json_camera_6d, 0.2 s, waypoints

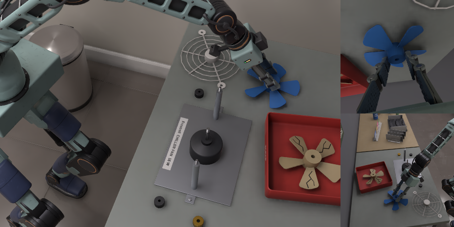R 277 -99 1265, 58 45 68, -4 -82 58, 38. Base. Camera 1018, 0 -58 -82
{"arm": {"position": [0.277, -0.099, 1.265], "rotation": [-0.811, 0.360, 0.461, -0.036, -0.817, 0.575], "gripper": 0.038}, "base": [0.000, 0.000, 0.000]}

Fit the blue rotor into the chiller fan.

{"arm": {"position": [0.277, -0.114, 1.245], "rotation": [-0.811, 0.358, 0.463, -0.029, -0.815, 0.579], "gripper": 0.029}, "base": [0.001, 0.000, 0.000]}
